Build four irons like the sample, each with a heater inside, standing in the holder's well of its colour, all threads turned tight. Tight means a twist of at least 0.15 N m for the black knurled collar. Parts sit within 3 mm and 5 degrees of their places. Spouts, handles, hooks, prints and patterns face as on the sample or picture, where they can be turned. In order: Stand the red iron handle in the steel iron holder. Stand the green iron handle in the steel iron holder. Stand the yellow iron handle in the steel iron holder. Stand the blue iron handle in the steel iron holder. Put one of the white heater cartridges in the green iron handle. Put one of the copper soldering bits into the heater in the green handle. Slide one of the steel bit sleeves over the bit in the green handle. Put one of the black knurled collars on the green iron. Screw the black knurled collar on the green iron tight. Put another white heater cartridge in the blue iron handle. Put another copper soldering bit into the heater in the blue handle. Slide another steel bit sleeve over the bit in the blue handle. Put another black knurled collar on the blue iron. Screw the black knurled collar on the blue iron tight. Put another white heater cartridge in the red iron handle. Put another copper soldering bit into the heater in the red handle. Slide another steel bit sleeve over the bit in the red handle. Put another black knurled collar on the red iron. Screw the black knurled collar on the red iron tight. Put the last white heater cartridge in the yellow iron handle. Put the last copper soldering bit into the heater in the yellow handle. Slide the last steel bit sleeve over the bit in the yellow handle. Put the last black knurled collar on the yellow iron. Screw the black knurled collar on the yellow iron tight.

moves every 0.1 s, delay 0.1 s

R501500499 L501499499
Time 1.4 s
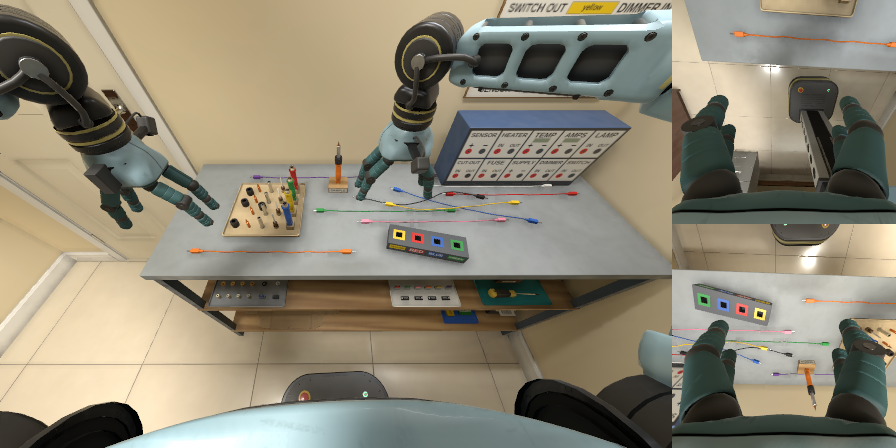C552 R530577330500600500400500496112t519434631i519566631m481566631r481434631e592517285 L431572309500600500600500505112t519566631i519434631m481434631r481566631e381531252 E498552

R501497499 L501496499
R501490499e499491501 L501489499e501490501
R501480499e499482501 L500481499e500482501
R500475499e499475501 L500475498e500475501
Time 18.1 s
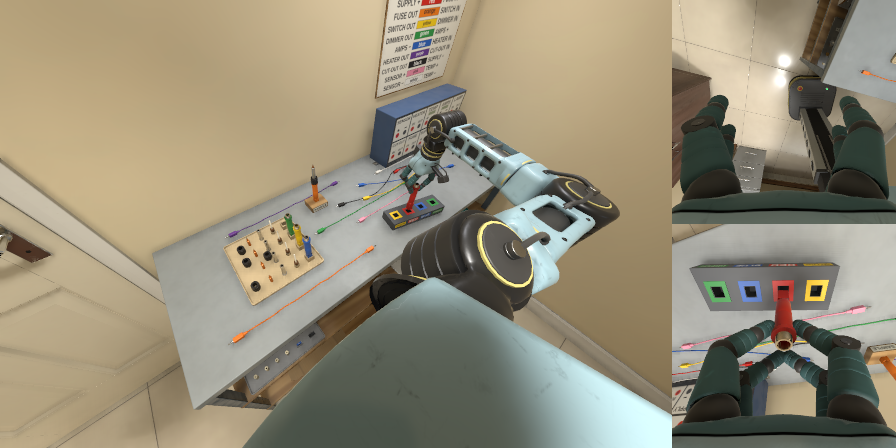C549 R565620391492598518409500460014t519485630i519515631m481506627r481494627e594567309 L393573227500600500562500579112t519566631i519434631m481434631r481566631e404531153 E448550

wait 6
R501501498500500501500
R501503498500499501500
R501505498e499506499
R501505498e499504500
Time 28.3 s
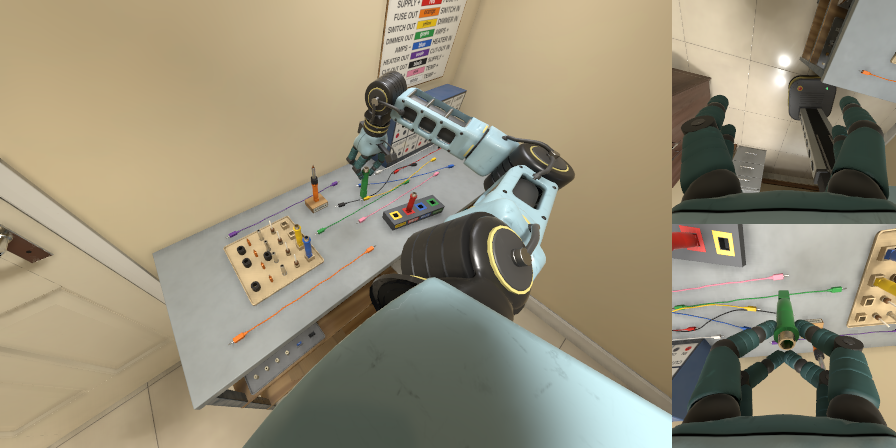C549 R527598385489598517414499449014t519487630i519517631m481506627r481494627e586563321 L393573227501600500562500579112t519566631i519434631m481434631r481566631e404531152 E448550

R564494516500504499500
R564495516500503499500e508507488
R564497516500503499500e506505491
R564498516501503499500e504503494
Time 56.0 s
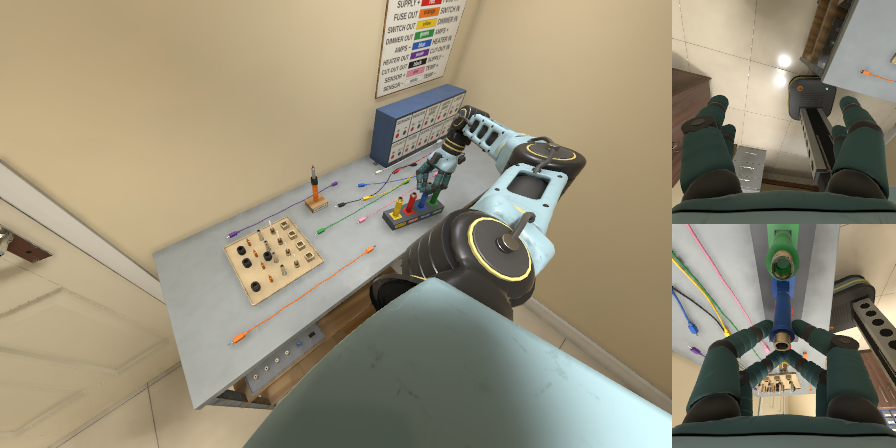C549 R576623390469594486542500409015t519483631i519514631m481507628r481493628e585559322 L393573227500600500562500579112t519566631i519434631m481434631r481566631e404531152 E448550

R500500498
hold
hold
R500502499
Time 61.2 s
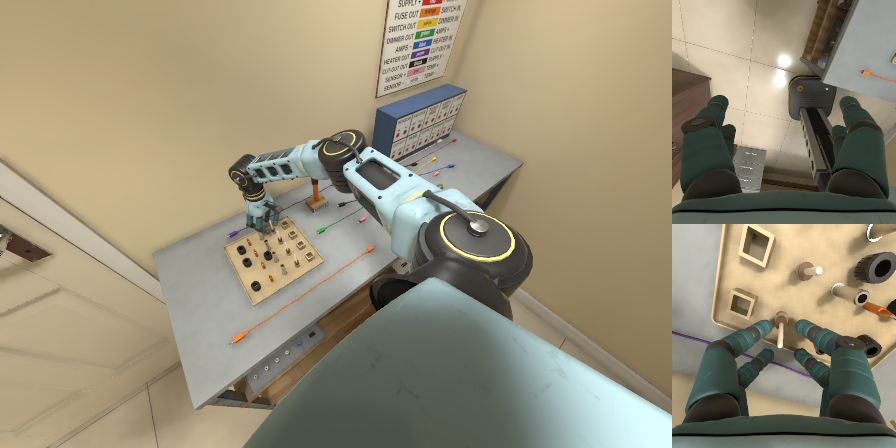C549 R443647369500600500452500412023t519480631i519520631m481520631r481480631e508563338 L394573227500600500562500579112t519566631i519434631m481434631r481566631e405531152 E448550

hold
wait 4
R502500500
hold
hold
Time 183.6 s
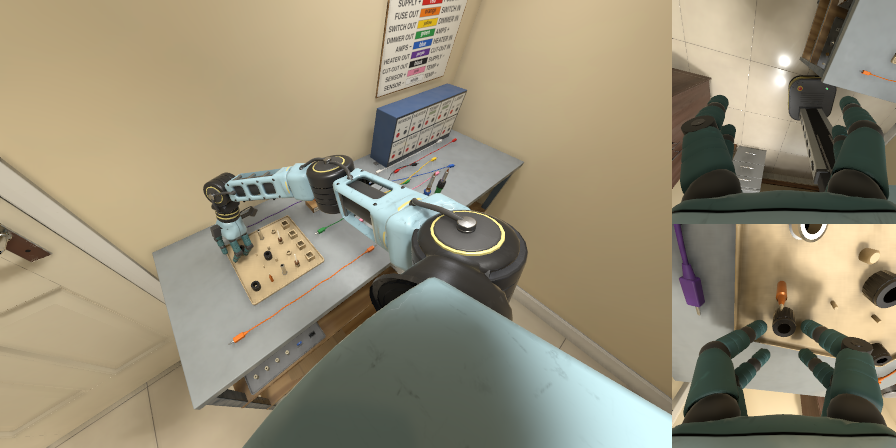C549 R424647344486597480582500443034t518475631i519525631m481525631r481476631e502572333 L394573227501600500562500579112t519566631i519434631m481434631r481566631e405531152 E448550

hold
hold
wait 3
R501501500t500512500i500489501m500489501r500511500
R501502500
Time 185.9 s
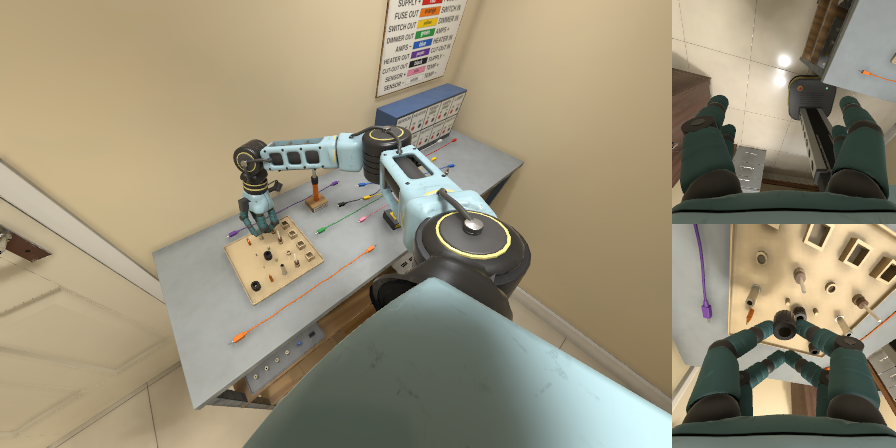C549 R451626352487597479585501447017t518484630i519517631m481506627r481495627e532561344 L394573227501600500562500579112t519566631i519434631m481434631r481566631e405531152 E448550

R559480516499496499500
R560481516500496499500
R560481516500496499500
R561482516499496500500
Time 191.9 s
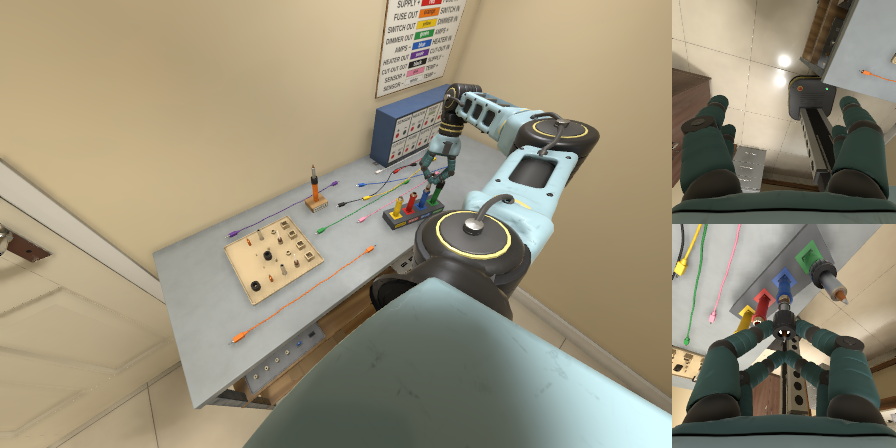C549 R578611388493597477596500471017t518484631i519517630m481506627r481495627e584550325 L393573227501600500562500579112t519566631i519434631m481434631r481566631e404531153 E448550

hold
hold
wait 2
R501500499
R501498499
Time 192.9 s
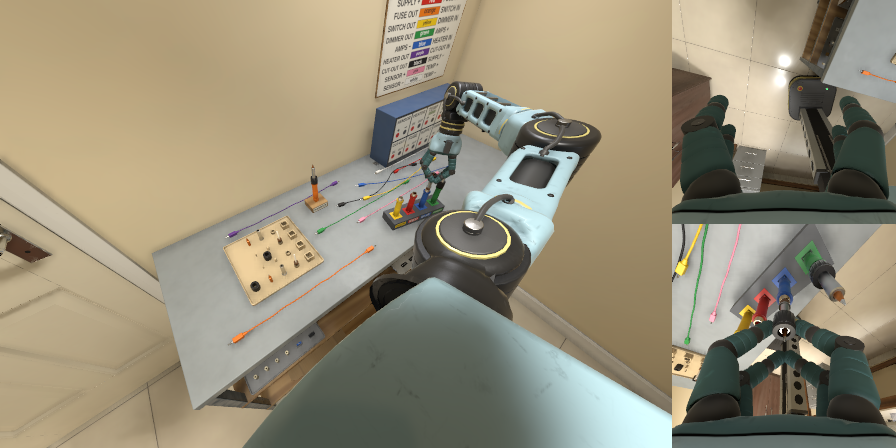C549 R578610388492597477596500471017t518484631i519517630m481506627r481495627e584550324 L393573227500600500562500579112t519566631i519434631m481434631r481566631e404531152 E448550

hold
hold
hold
hold
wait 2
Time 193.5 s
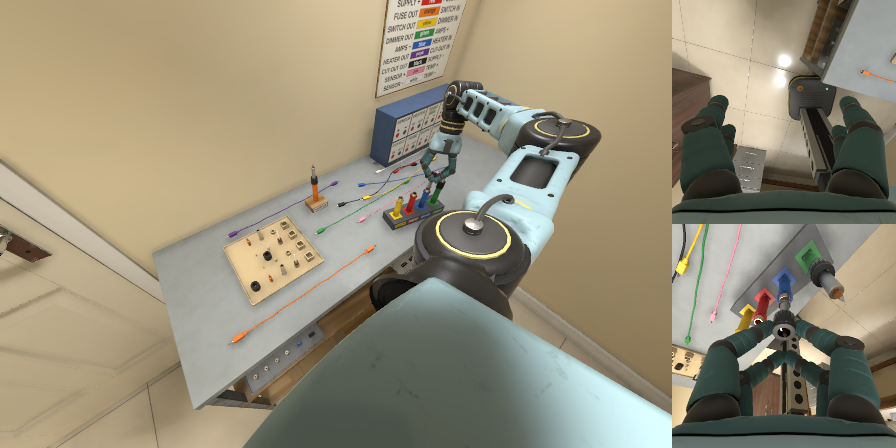C549 R578609388492597477596500471017t518484631i519517630m481506627r481495627e584550324 L393573227500600500562500579112t519566631i519434631m481434631r481566631e404531152 E448550

hold
R501500500
R501501500
R501502499
R500503498
R500504498
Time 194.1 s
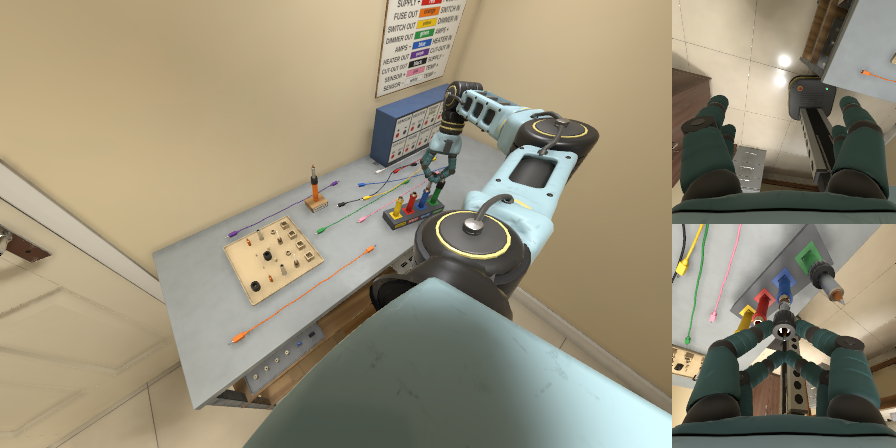C549 R578610388492597477596500471017t518484631i519517630m481506627r481495627e584550324 L393573227500600500562500579112t519566631i519434631m481434631r481566631e404531152 E448550

R500504498e500504501
R501503499
hold
R500500499
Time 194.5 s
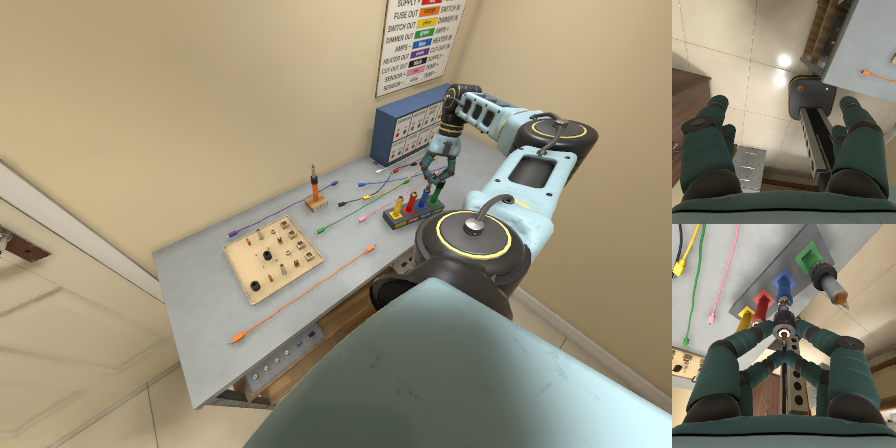C549 R578611388492597477596500471017t518484631i519517630m481506627r481495627e584550324 L393572227500600500562500579112t519566631i519434631m481434631r481566631e404531152 E448550

hold
hold
hold
R500502499
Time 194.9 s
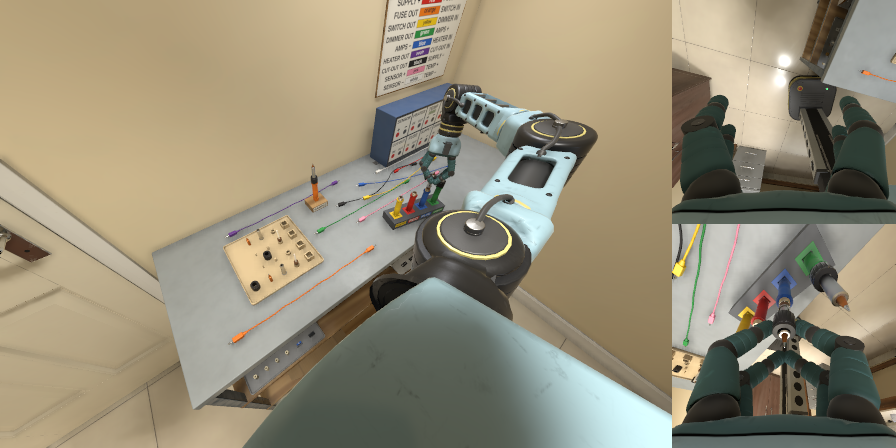C549 R578611388492597477596500471017t518484631i519517630m481506627r481495627e584550324 L393572227500600500562500579112t519566631i519434631m481434631r481566631e404531152 E448550

R500506499
R500510498
R501513498
R501514499
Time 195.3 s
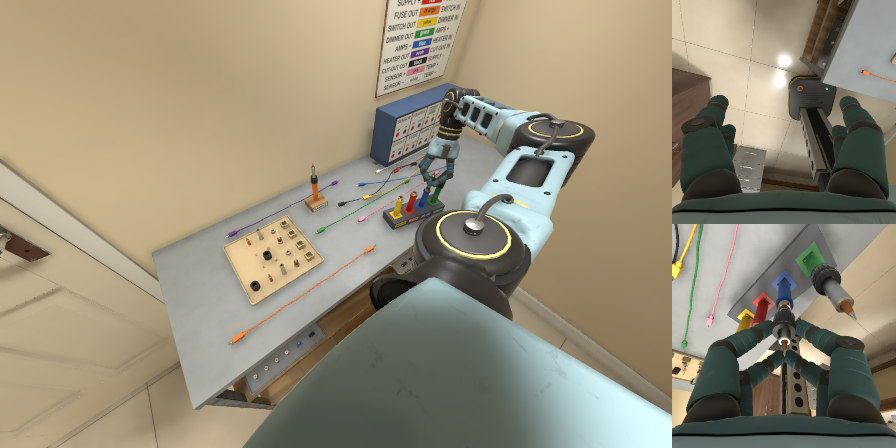C549 R578615388493597477596500471017t518484631i519517630m481506627r481495627e583551325 L393572227500600500562500579112t519566631i519434631m481434631r481566631e404530152 E448550

R500514499
R500512499
R500510499i500478491
hold
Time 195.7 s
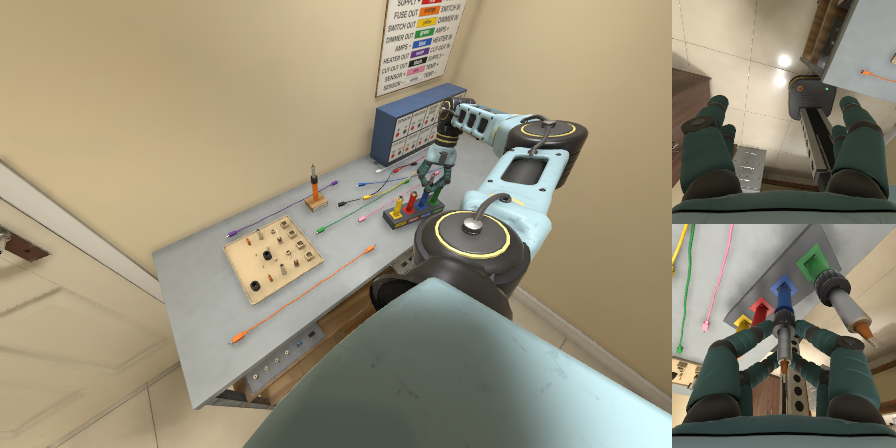C549 R578620388492597477596500471017t518484631i519517630m481506627r481495627e582551326 L393572227500600500562500579112t519566631i519434631m481434631r481566631e404530152 E448550

hold
R501501498
hold
R501501499
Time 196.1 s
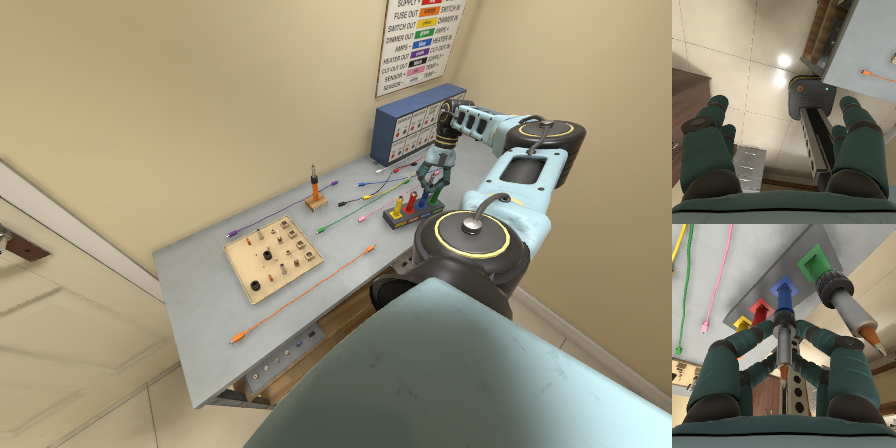C549 R578620388492597477596501471017t518484631i519517630m481506627r481495627e583551326 L393572227500600500562500579112t519566631i519434631m481434631r481566631e404531153 E448550

hold
R499501500500509500500t500513495i500480492m500491496r500509496
R498501500500520500500m500492496r500508496
R497501501500535500500t501512496i500481493m500493497r500507497
R496501502500546500500
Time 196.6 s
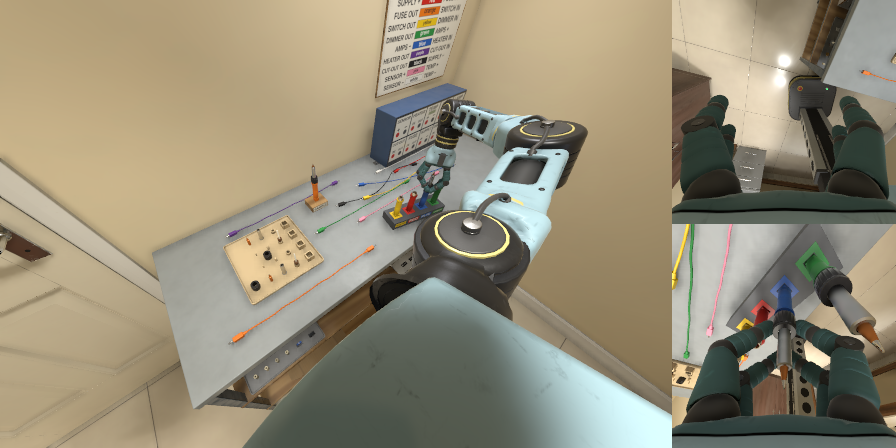C549 R577620388489597479590501457017t518484631i519517630m481506627r481495627e584551325 L393572227501600500562500579112t519566631i519434631m481434631r481566631e404531153 E448550

R495501503500553500500i500482493e511500490
R496501504500556500500t500511496m500494497r500506497e513501488
R497501506500557500500
R499501506500558501500i500483493
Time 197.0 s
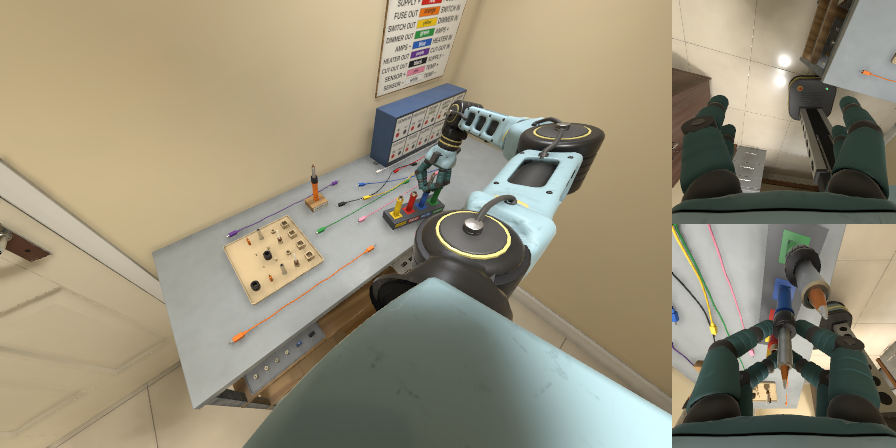C549 R576620390479597490546500411017t519484631i519518630m481507628r481495627e587551321 L393573227501600500562500579112t519566631i519434631m481434631r481566631e404530153 E448550

R500501506500558501500
R501501506500557501500
R502501505500550501500e509495488
R502501504500541501500t500509497i500485495m500495498r500505498e507498490
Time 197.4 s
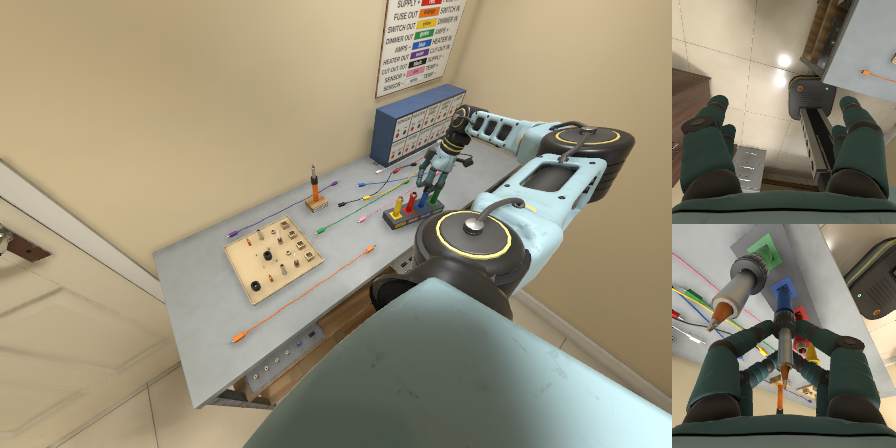C549 R575621393477597506477501403017t518484631i519518630m481507628r481495627e591548316 L393573227501600500562500579112t519566631i519434631m481434631r481566631e404531153 E448550

R502501502500525501500t500504499i500494498m500498499r500502499
Rt500499500i500501500m500501500r500499500
Rt500497500i500503500m500503500r500497500
R500501499499499500500t500495500i500504500m500504500r500495500
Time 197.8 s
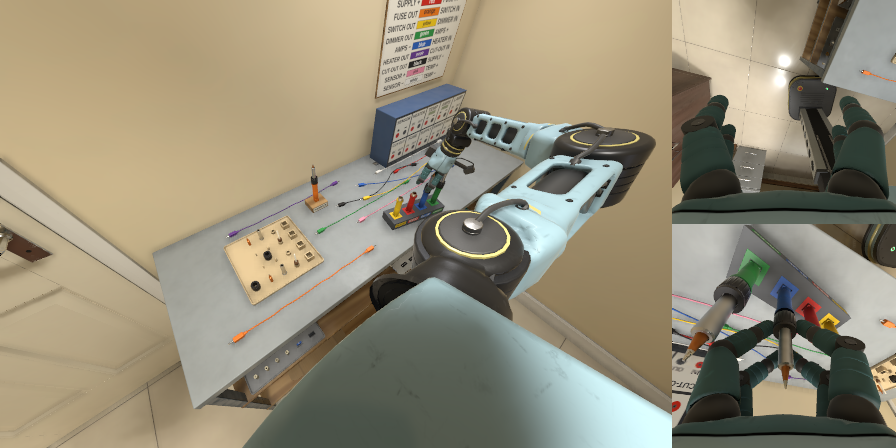C549 R576621395479597512450500413020t518483631i519519631m481508628r481494628e592548314 L393573227500600500562500579112t519566631i519434631m481434631r481566631e404531153 E448550

R499500498499490499500t500494500i500506500m500510502r500489502
R498499496499479499500t500497500i500503500m500511502r500488502
R498498494500465498500i500500501m500509502r500490502
R498499493500453497500i500499500m500506502r500493502
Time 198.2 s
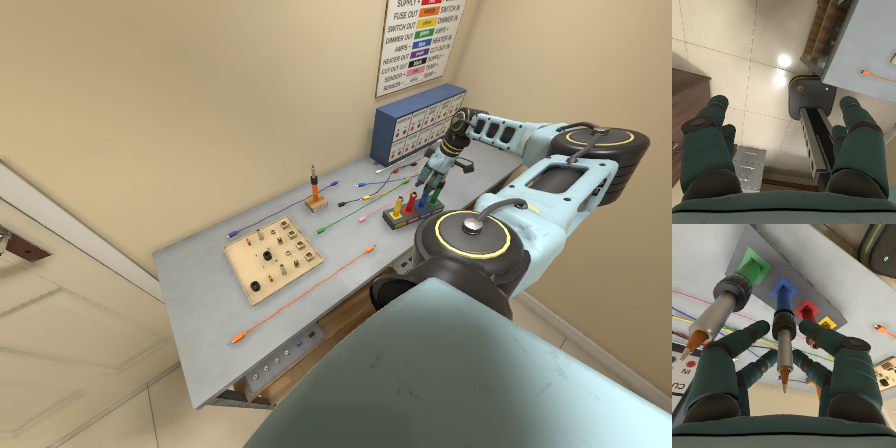C549 R575621394479597507465499406030t518478631i519524631m481517629r481483629e591549316 L393573227500600500562500579112t519566631i519434631m481434631r481566631e404531152 E448550

R499499492500445496500m500504501
R500500491500443495500
R502499491501442496500e495505506
R503499491502442496500
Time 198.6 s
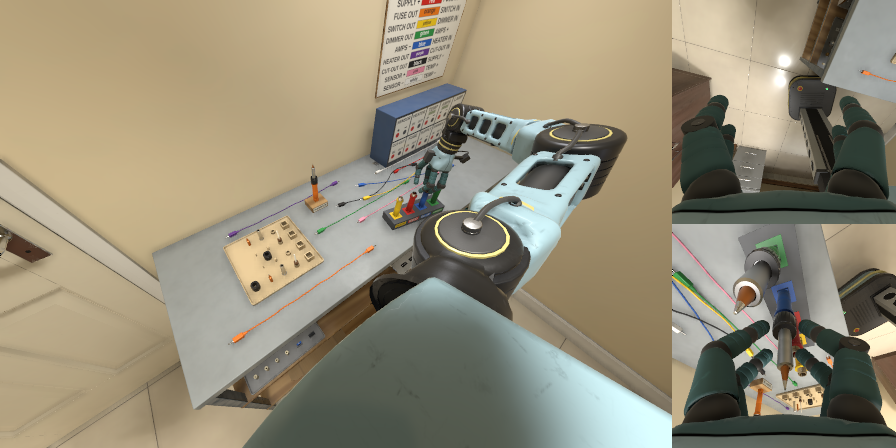C549 R575621391483598494531500405029t518478631i519523631m481522631r481478631e588550320 L393573227500600500562500579112t519566631i519434631m481434631r481566631e404531152 E448550

R504499491503442497500r500499500
R505500492503443497500
R506499494503449498500
R505499496503459499500t500503500i500497500m500497500r500503500
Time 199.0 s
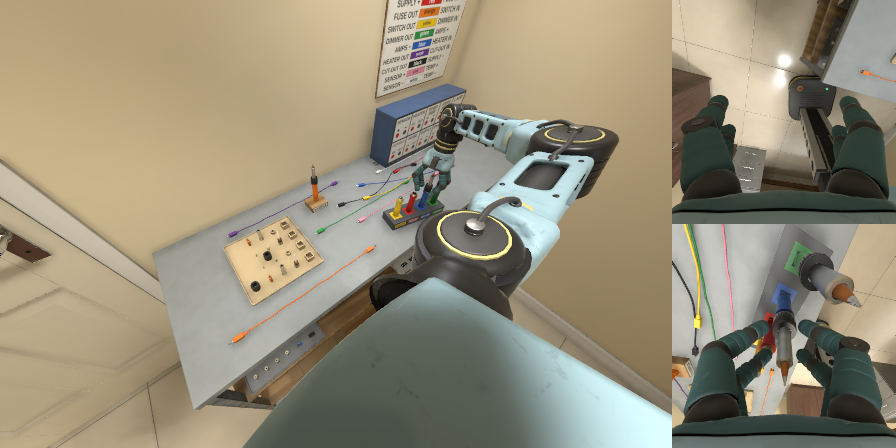C549 R577622388494599489586500449029t518478631i519523631m481522631r481478631e588550320 L393573227500600500562500579112t519566631i519434631m481434631r481566631e404531152 E448550

R504499497502473499500t500504500i500496500m500496500r500504500
R502499498501486500500t500504500i500496500m500496500r500504500
Rt500504500i500496500m500496500r500504500
Rt500504500i500496500m500496500r500504500
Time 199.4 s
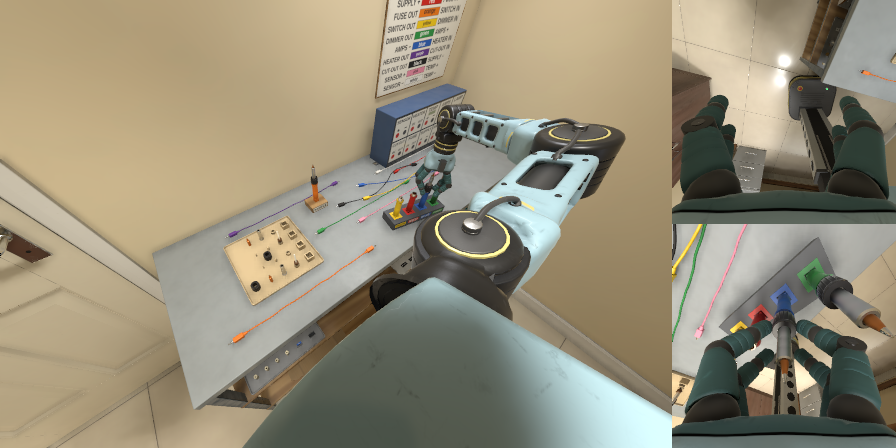C549 R578621388498599490598500479022t518482631i519519631m481519631r481481631e588549319 L393573227500600500562500579112t519566631i519434631m481434631r481566631e404531152 E448550

R499499499500509500500t500507497i500488496m500489496r500511496
R497499500500522500500t500517492i500473487m500475487r500525487
R495499501500539500500t500524487i500463477m500467479r500533479e501503499
R493499503501552500500t500522489i500465479m500477485r500523485e502503498
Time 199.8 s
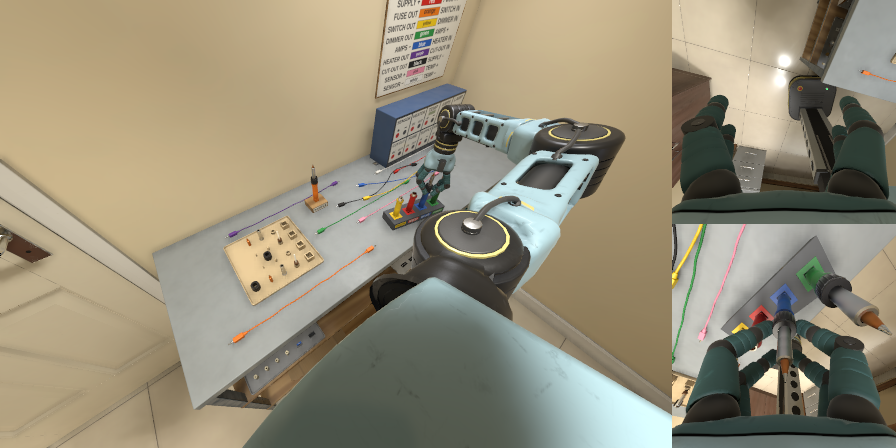C549 R578622388496599490593500464017t518484630i519517631m481505626r481494626e588549319 L393573227500600500562500579112t519566631i519434631m481434631r481566631e404531152 E448550

R493499504501560499500i500465480m500479487r500521487e502502498
R494499506500563500500m500480488
R496499507500564500500t501521490i500466481r500520488
R498499508500564500500
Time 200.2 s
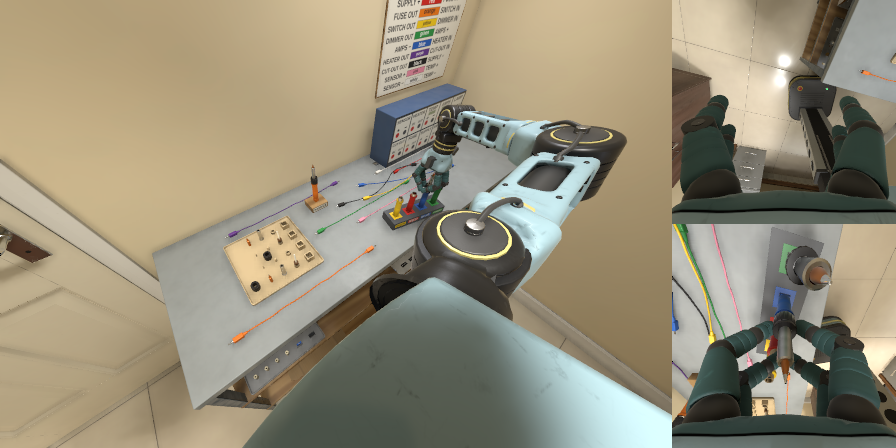C549 R575622390491599495544500410016t518485630i519517630m481505626r481495626e589549319 L393573227500600500562500579112t519566631i519434631m481434631r481566631e404531152 E448550

R500499508500564500500t500520491i500467482m500481489
R502499508501563500500i500468482r500519489e502499498
R503499506501556500500i500468483m500482489r500518489e502501499
R503499505500545500500t500519492i500469484m500483490r500518490
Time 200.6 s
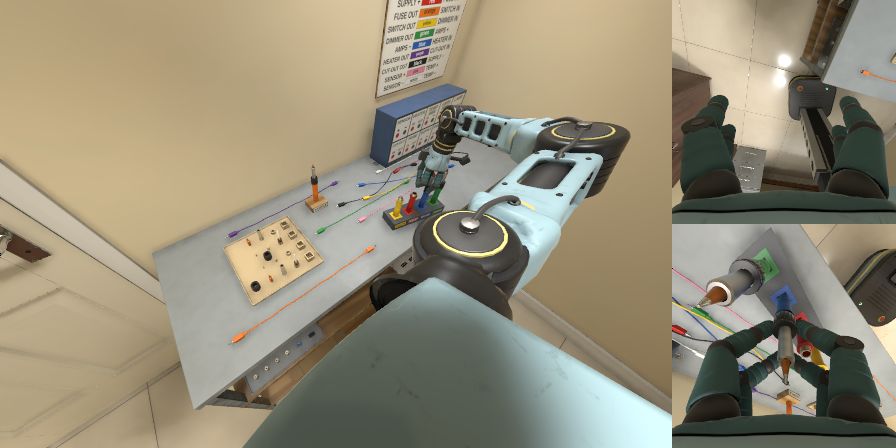C549 R575622394491600503467500406016t518485630i519517630m481505626r481495626e589549318 L393573227500600500562500579112t519566631i519434631m481434631r481566631e404531152 E448550

R503498502500529500500i500470484r500517490
hold
Rt501518492i500471485m500484491r500516491
Rt501517493i500472486m500485492r500515492
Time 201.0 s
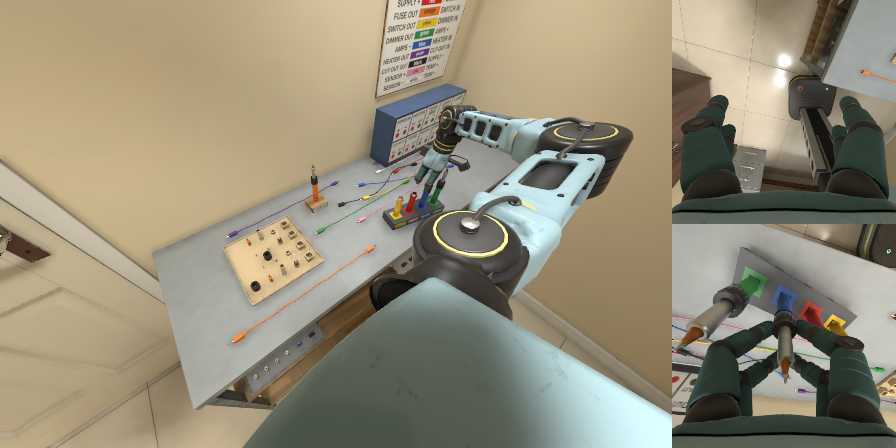C549 R576622395492600506438500422017t518484630i519517630m481505626r481495627e589548318 L393573227500600500562500579112t519566631i519434631m481434631r481566631e404531152 E448550

hold
Rm500486492
Rt500516493i500473487r500514492
R500499499t500510497i500483494m500491496r500509496
R500499499500499500500t500502499i500497499m500498499r500501499
Rt500498500i500502500m500502500r500498500
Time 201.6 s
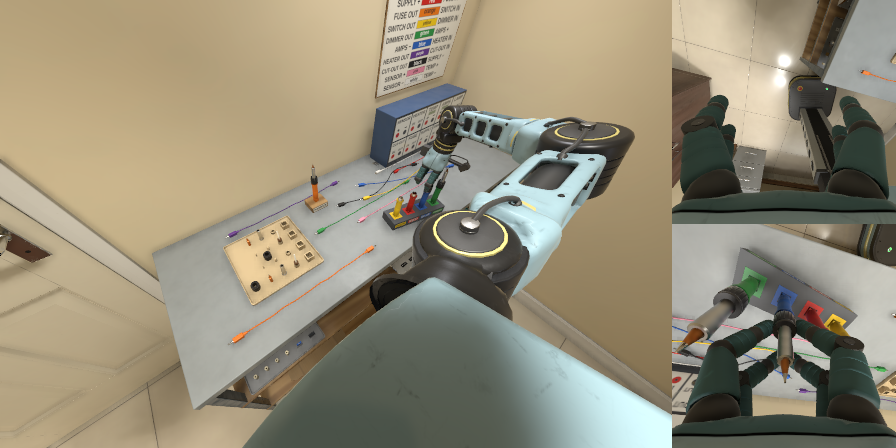C549 R576621395492600506438500422018t519484630i519518631m481506627r481494627e589548318 L393573227500600500562500579112t519566631i519434631m481434631r481566631e404531152 E448550

R500499498500499500500t500496500i500503500m500504500r500496500
R499499498500495500500t500496500i500504500m500504500r500496500
R499499496500484500500
R498499495500470500500i500501500m500508502r500492502
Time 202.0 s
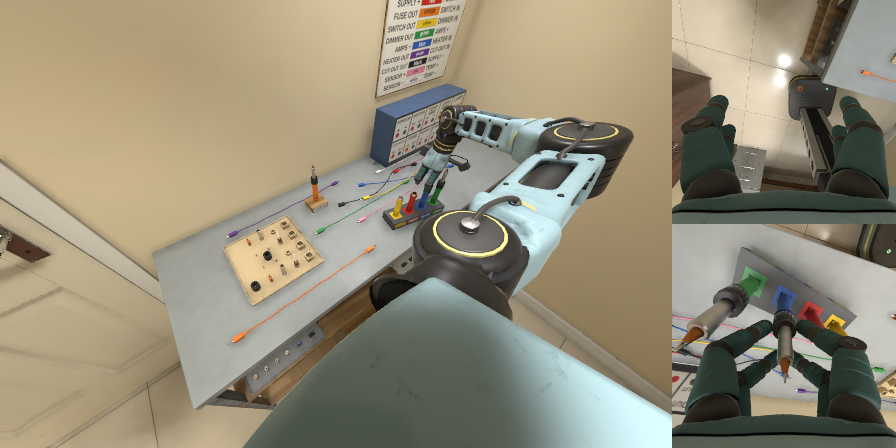C549 R576621395492600505441500419025t519480630i519521631m481509627r481490627e589548318 L393573227500600500562500579112t519566631i519434631m481434631r481566631e404531152 E448550

R498499492500455500500m500510503r500491503
R498499491500444500500t500499501m500510503r500491503
R499499490500439500500m500507502r500493502e499504502
R500499489500438500500i500501500e500506501
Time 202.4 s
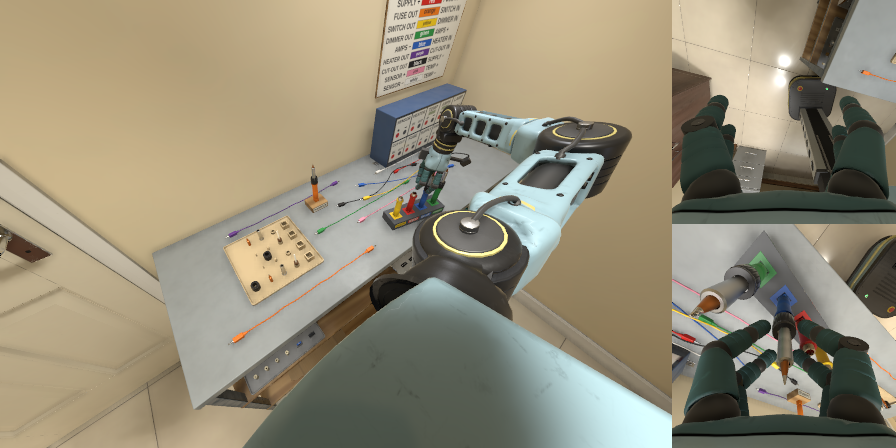C549 R575621392490600500495499400028t519478631i519522631m481519630r481481630e589549319 L393573227500600500562500579112t519566631i519434631m481434631r481566631e404531152 E448550

R502499490500438501500t500499500m500503501
R505499490500437501500
R506499492500437501500
R506499493500441500500r500499500
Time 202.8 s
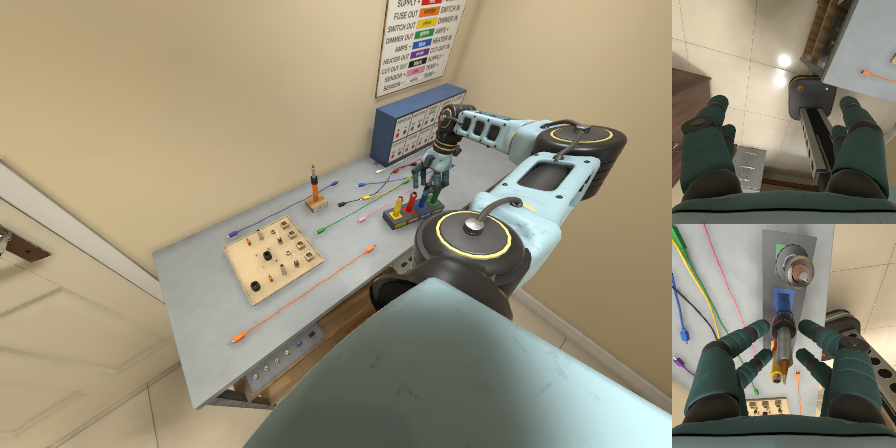C549 R576621389492599493567500426029t519477631i519523631m481522631r481478631e589549319 L393573227500600500562500579112t519566631i519434631m481434631r481566631e404531152 E448550

R506499495500450500500
R505499496500463500500t500505500i500495500m500495500r500504500
R504499497500478500500
R502499498t500505500i500495500m500495500
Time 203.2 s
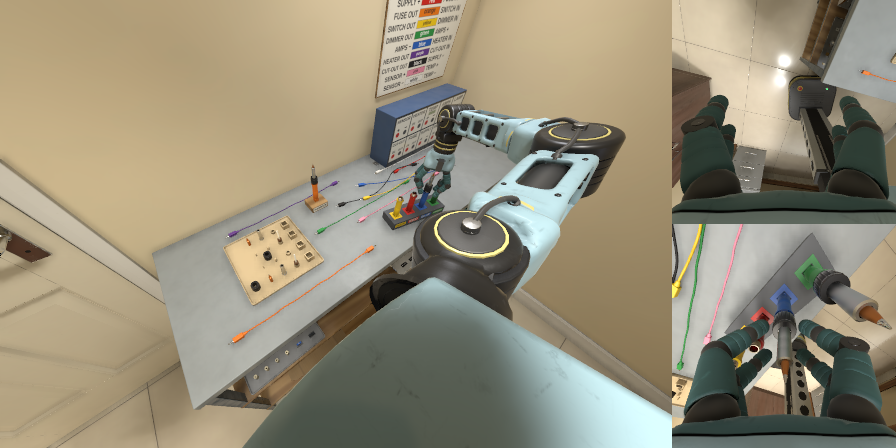C549 R578621388498599490597500475025t519480631i519521631m481520631r481480631e588549319 L393573227500600500562500579112t519566631i519434631m481434631r481566631e404531152 E448550

R501499499501497500500t500504500i500495500m500496500r500504500
R499499499501504500500t500508497i500488496m500488496r500511496e502504498
R498499500500516500500t500518492i500473487m500474487r500526488
R496499501500531500500t500524487i500464478m500467479r500533480
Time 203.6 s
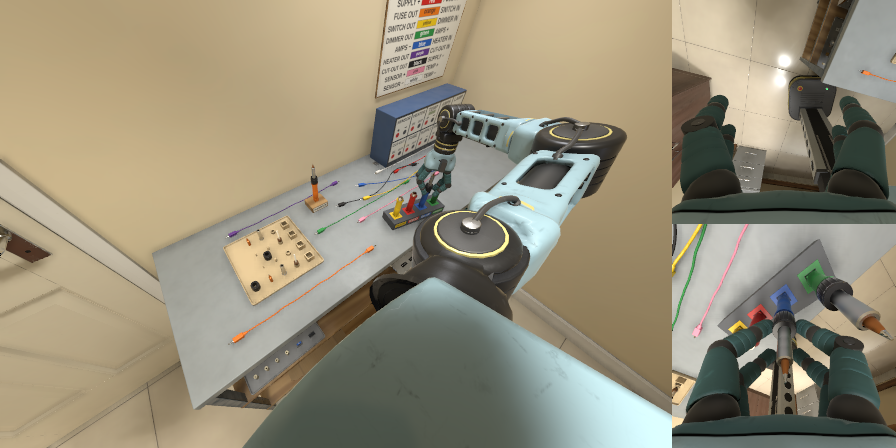C549 R578621388498600490597500477018t519483631i519518631m481511629r481488629e589550319 L393573227500600500562500579112t519566631i519434631m481434631r481566631e404531152 E448550

R494499502500546500500t500521490i500467481m500479486r500521487
R493498504501556500500i500468483m500482489r500518490
R494498505500562500500t500519492i500470485m500483491r500516491
R495499507500564500500t500518493i500471486m500484492r500515492e501500498
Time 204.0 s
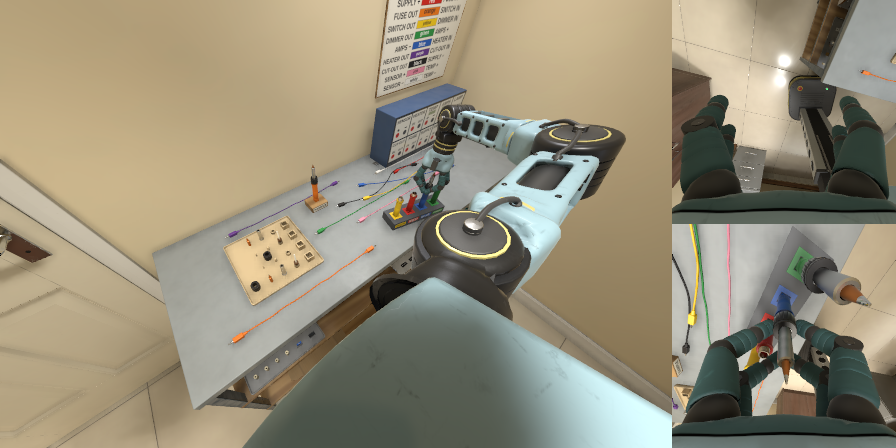C549 R576622389493600493569500427016t519485630i519517631m481505626r481494626e589549319 L393573227500600500562500579112t519566631i519434631m481434631r481566631e404531152 E448550

R497499507500564500500t500517493i500472486m500485492r500514492e502502497
R499499508501564500500t500516493i500473487m500486492r500513493
R501499508500563500500t500515494i500475489m500488494r500512494
R502499507500560500500i500476489m500489494r500511495
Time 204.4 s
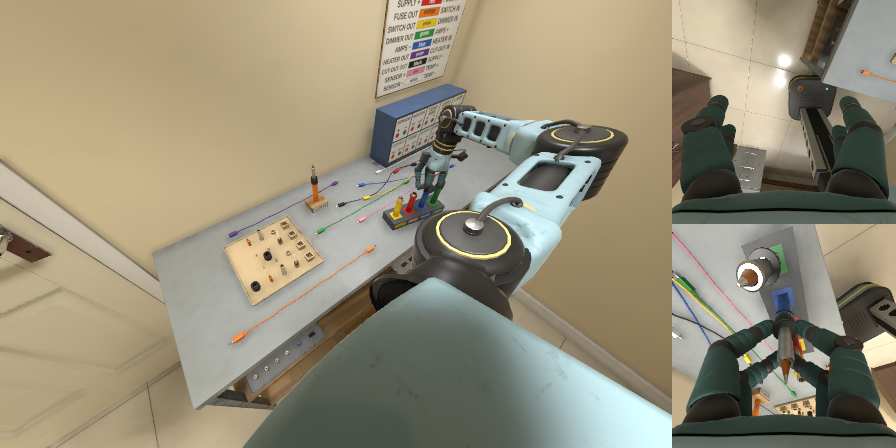C549 R575622392490600500495500400017t519484630i519517631m481505627r481494627e589549318 L393573227500600500562500579112t519566631i519434631m481434631r481566631e404531152 E448550

R503499506500551500500t500514495i500477490m500490495r500510495
R503499503501537500500t500508497i500486495m500494497r500506497
Rt500501499i500497499m500499499r500501499
Rt500498500i500502500m500502500r500498500
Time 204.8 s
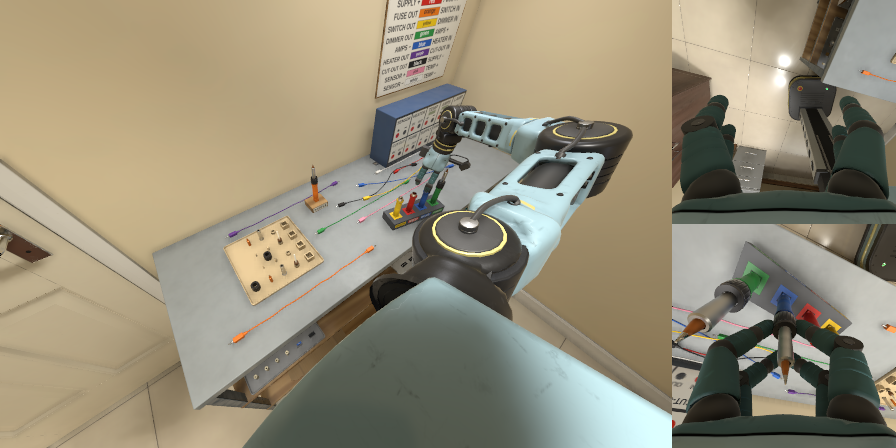C549 R576622395492599506441500419018t519484630i519517631m481505627r481493627e589548318 L393573227500600500562500579112t519566631i519434631m481434631r481566631e404531152 E448550

Rt500497500i500504500m500503500r500497500
R500499498500495500500t500495500i500505500m500509501r500492501
R499499497500484500500t500495500i500505500m500511502r500490502e500504501
R497499495500470500500t500498500i500502500m500511503r500490503
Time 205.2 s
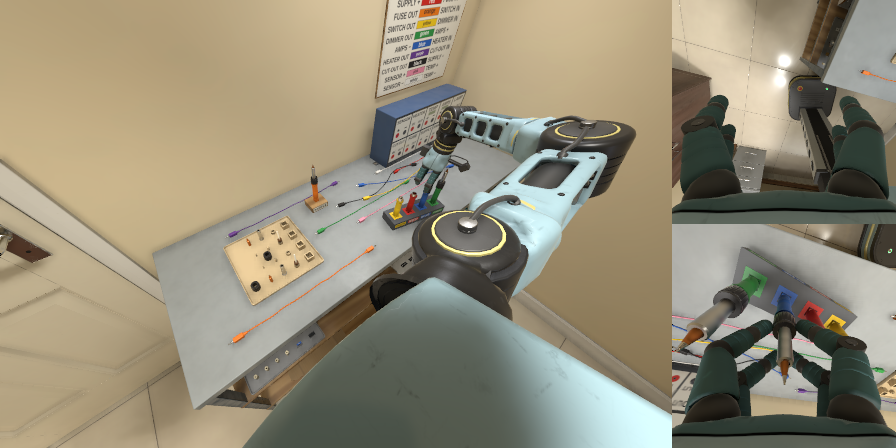C549 R576622395492599506442500419027t519479631i519522631m481511628r481488628e589548318 L393573227500600500562500579112t519566631i519434631m481434631r481566631e404531152 E448550

R497499493500455500500m500508502r500492502
R498499491500445500500i500499500m500506502r500495502
R499499490500439500500r500496501e499503501
R501499489500438500500t500500501e499503502
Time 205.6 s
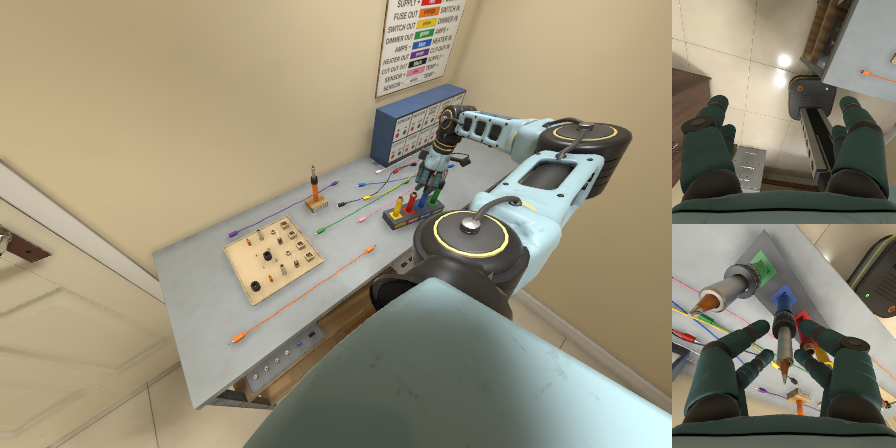C549 R575622393490599501494500400029t519478631i519523631m481521631r481479630e589549318 L393573227500600500562500579112t519566631i519434631m481434631r481566631e404531152 E448550

R503499489500437500500e500504500
R505499490500437500500
R505499492500437500500
R506499493500441500500
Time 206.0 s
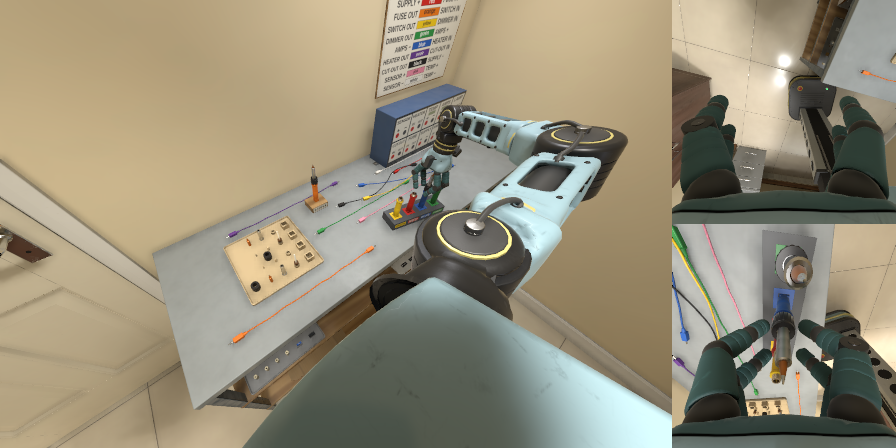C549 R576622389493599493567500426029t519478631i519523631m481522631r481478631e589550319 L393573227500600500562500579112t519566631i519434631m481434631r481566631e404531152 E448550

R506499495500451500500
R505499496500463500500t500506499i500495500m500495500r500504500
R503499498500478500500
R502499498500490500500t500506500i500495500m500495500r500504500
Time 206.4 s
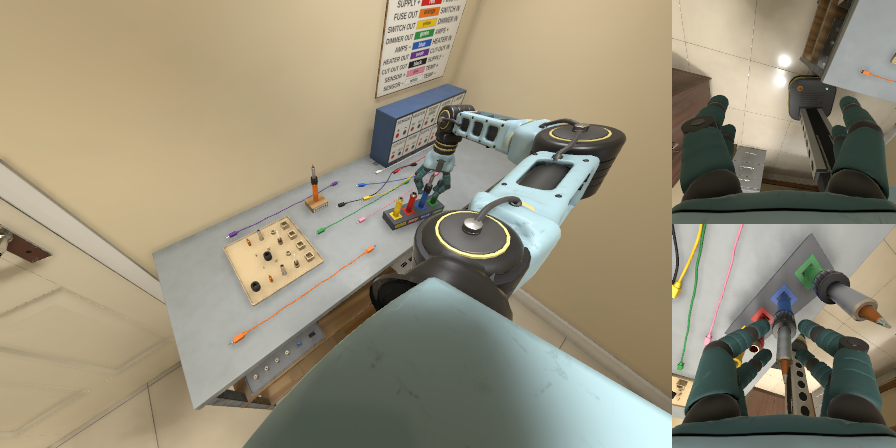C549 R578622388498599490597500475024t519481631i519521631m481520631r481479631e588549319 L393573227500600500562500579112t519566631i519434631m481434631r481566631e404531152 E448550

Rt500501500i500498500m500496500r500504500
R500499499500504500500t500502499i500495498m500496498r500503499
R498499500500516500500t500513494i500479491m500481491r500518492e500504501
R496499501500530500500t500522489i500467482m500470482r500530483
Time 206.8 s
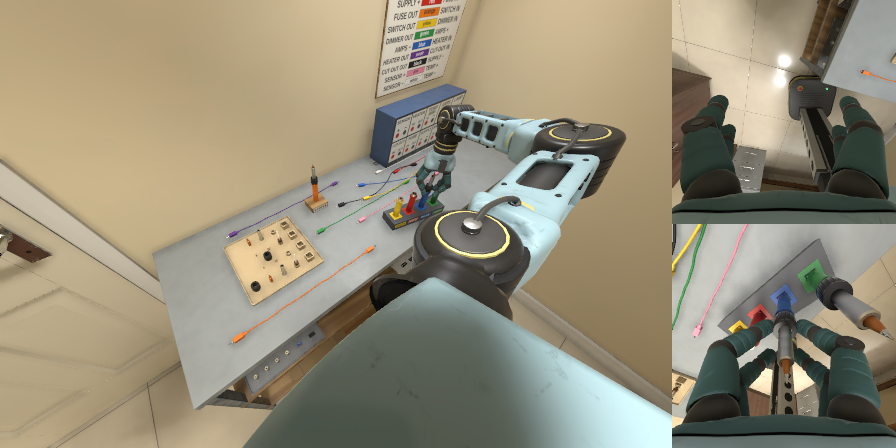C549 R578622388498599490597500477020t519483631i519519631m481514630r481484630e588549319 L393573227500600500562500579112t519566631i519434631m481434631r481566631e404531152 E448550

R494499502500546500500t500524488i500465480m500471482r500530482
R493498504501557500500m500479487r500521487
R494498505501562500500t500522490i500466481m500480488r500520488
R495498506501563500500t500521490i500467482m500481489r500519489e502500499
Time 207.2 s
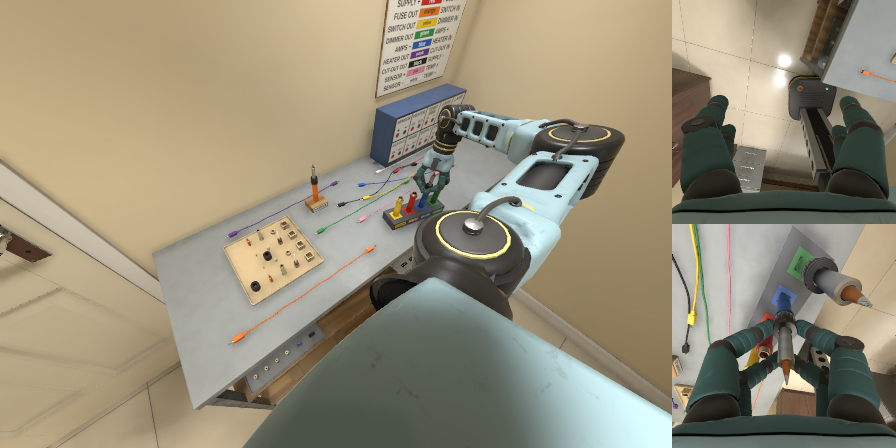C549 R576622389493599493568500427016t519485630i519517630m481504626r481494626e589549319 L393573227500600500562500579112t519566631i519434631m481434631r481566631e404531152 E448550

R497499507500564500500t500520491i500468483m500482490e501501499
R499499508500564500500m500483490r500518490e501501499
R501499508500564500500t500519491i500469484m500484490r500517490e501498498
R502499507500560500500t500518492i500470485m500484491r500517491e501499499
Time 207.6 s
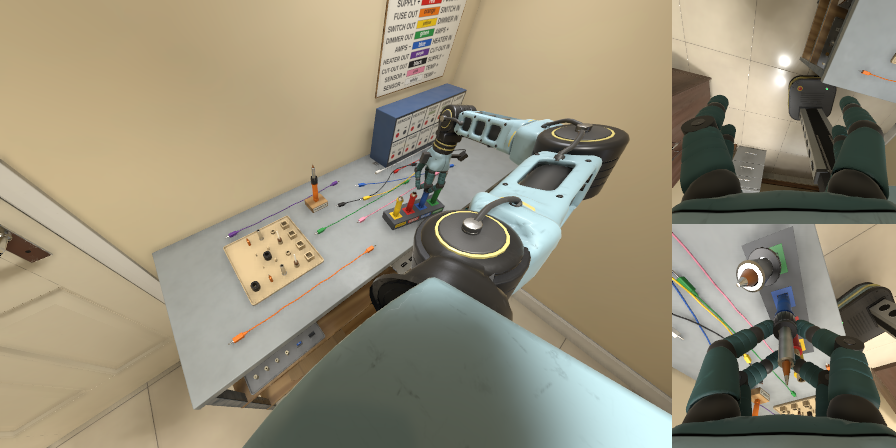C549 R575621392490600500495500400016t519485630i519517630m481504626r481493627e589549318 L393573227500600500562500579112t519566631i519434631m481434631r481566631e404531152 E448550

R503499506500551500500m500485491r500516491
R503499503501537500500i500471485
R502499501501521500500i500471486
Rt500517493m500486492r500515492
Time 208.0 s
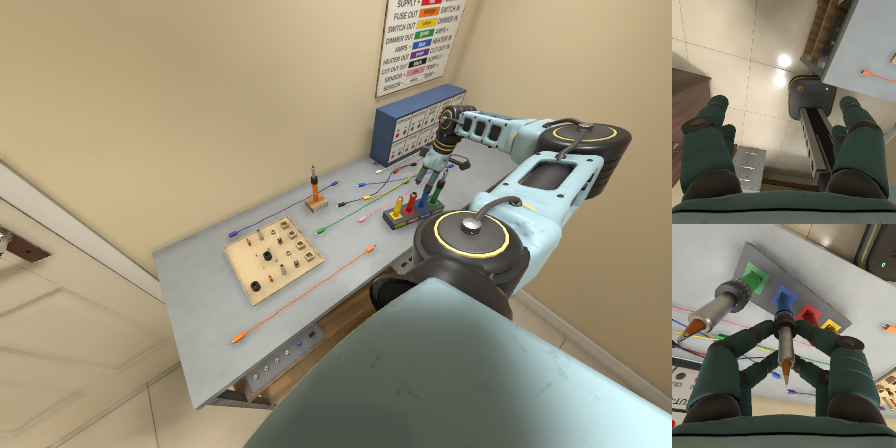C549 R576622395492599506441500420016t519485630i519517630m481504626r481493627e589548318 L393573227500600500562500579112t519566631i519434631m481434631r481566631e404531152 E448550

hold
hold
R500499499500499500500t500515494i500476489m500488493r500513493
R500499499500498500500t500506498i500490497m500495498r500505498
